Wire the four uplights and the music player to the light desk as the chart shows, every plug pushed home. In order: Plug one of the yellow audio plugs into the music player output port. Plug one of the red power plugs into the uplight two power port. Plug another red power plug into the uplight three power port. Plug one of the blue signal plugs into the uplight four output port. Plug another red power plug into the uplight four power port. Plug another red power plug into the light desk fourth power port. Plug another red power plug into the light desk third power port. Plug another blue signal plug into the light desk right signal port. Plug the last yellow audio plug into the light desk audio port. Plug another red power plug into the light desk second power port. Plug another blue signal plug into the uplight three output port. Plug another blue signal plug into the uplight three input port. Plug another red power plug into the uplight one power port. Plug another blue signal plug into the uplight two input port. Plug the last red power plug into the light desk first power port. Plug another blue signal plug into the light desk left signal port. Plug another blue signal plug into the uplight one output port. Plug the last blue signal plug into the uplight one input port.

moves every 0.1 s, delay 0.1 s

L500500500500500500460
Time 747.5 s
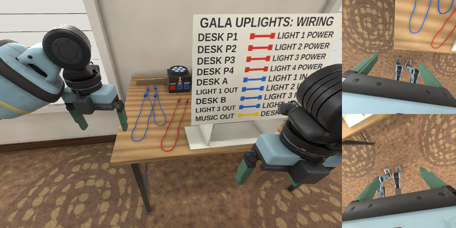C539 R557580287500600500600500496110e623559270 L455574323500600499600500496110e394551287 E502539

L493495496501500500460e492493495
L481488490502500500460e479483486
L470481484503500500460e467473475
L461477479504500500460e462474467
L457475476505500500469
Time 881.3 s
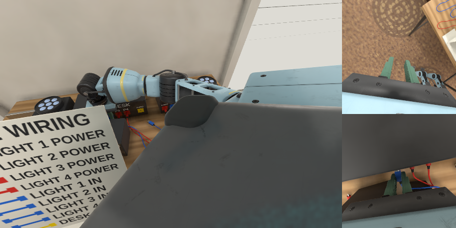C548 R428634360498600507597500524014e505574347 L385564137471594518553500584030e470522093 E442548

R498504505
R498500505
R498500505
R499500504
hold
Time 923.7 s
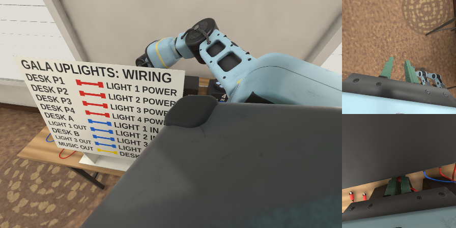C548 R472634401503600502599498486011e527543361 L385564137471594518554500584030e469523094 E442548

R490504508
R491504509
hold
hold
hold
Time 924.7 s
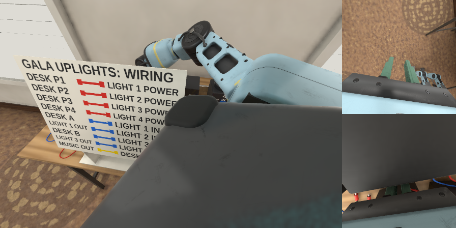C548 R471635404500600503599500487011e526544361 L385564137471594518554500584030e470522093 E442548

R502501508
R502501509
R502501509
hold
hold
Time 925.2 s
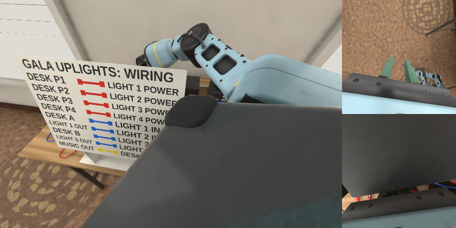C548 R471635405500600502599500487011e525546361 L385564137471594518554500584030e470522093 E442548

R502501505
R502501504
R501501501
R500501498
R499501498
hold
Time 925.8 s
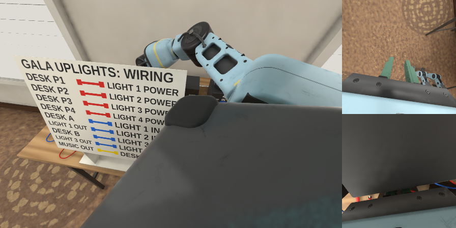C548 R471635405500600504599501486011e526545360 L385564137471594518554500584030e470522093 E442548

hold
R500500499500500500514
R500500500500500500512
hold
R500498500
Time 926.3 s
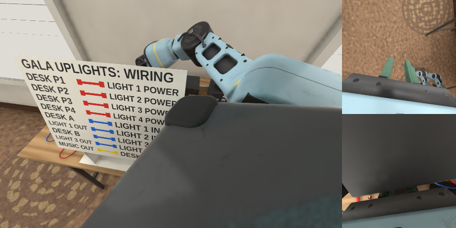C548 R471635405500600504599501486023e526545361 L385564137471594518554500584030e470522093 E442548

R500486496
R500472493
R501458490
R504452487499501500500
R508453479499502500500
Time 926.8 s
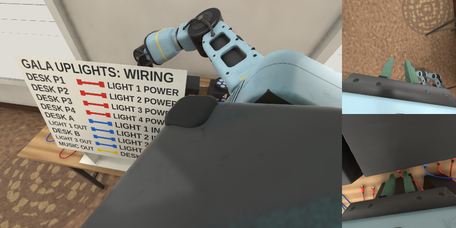C548 R471619401500600504599501486023e533534361 L385564137471594518554500584030e470522093 E442548

R515460470499502499500
R520471462499503499500e540485499
R523479455499504500500e545492498
R523488451498505500500
R520494448498505500500
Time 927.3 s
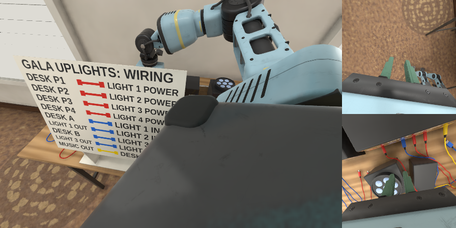C548 R482604380500600502598501479023e554526360 L385564137471594518554500584030e470523093 E442548

R515500446499504500500
R512504445499504500500
R509511447
R507517450499503500523
R504521461
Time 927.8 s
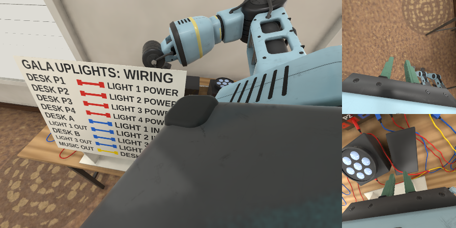C548 R489608352500600501596501473032e562527359 L385565137471594518554500584030e470523093 E442548

R502520474
R501513487
hold
R500500500499500500500
hold
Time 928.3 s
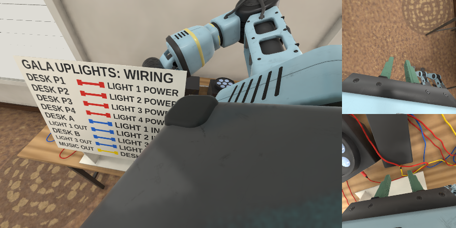C548 R490614345500600500596500472046e559527359 L385565137471594518554500584030e470523093 E442548

hold
hold
R500500500500500500471
hold
hold
hold
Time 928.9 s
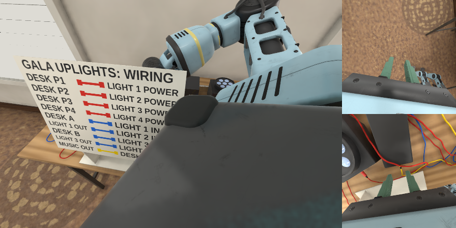C548 R489614345500600500596500472021e559527360 L385565137471594518554500584030e470523093 E442548

hold
hold
R499503500502500499500
R497508500506500498500
R497516500506501498500
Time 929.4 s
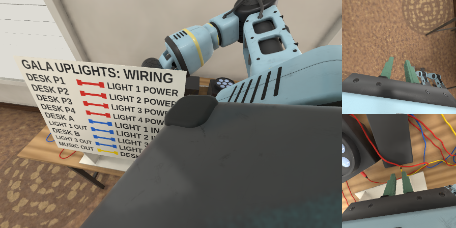C548 R489615345501600504596500472017e555526360 L385564137471594518553500584030e470523093 E442548

R498524501e484507503
R501526503501500500500
R503522506
R503514508
R503507510
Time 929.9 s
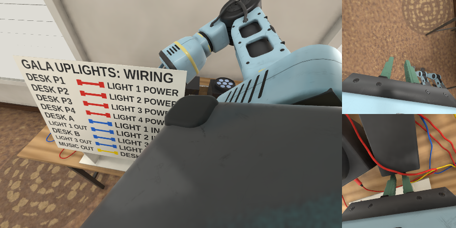C548 R489626346502600506596500472017e551528361 L385564137471594518554500584030e470522093 E442548

R503502512
R504501513
R505501514
R505501515
R504501515
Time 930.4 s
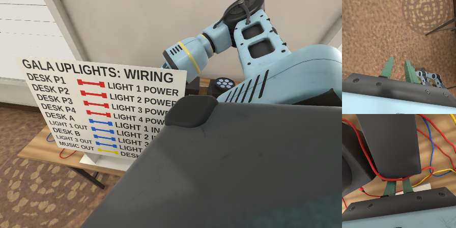C548 R491627352502600506596500471017e554530361 L385565137471594518554500584030e470523093 E442548

R504501515
R504501512
hold
hold
R501502505
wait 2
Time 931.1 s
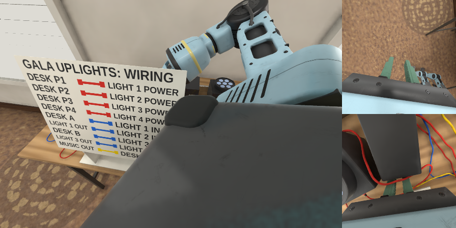C548 R492626356502600507596500471017e556530361 L385565137471594518554500584030e470523094 E442548

R498500497
R496496490
R496481488
R499465493
R509459501500497500500
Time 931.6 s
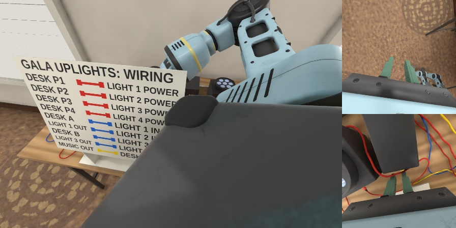C548 R491619352502600507596500472017e558528360 L385564137471594518554500584030e470522093 E442548

R521462509501494500500
R531472515501492499500
R536480518502490499500
R538488518502488499500
R539493516502487499500e541574477
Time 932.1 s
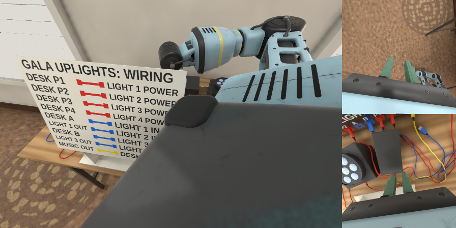C548 R504604359501599510599501485017e578539356 L385564137471594518554500584030e470523093 E442548

R540496516503487498514
R543499516504486498500
R542500515504485499500e527535468
R538501513503487499500e526517472
R530500511503490499500e521507478
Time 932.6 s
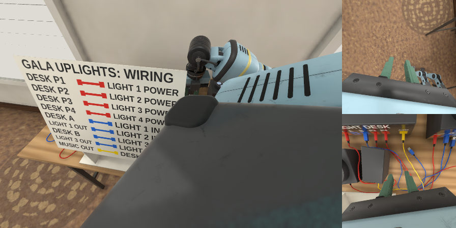C548 R526602368497599516599501514031e599572337 L385564137471594518554500584030e470522093 E442548

R516500506502495499500e511501489
hold
hold
hold
hold
